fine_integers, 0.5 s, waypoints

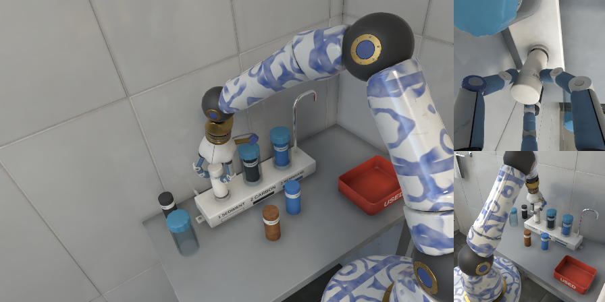R 591 138 143, 28 6 -96, -66 74 -15, 35, tips 0 -26 146, 21 12 146, -22 13 146. Base. Camera -49 367 756, 72 -30 -63, -50 -85 -15
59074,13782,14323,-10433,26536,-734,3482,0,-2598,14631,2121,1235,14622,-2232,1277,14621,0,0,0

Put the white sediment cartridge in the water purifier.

59062,13741,13021,-10423,26542,-731,1938,0,-1464,14216,612,327,13916,-803,473,14005,8,-2,-1
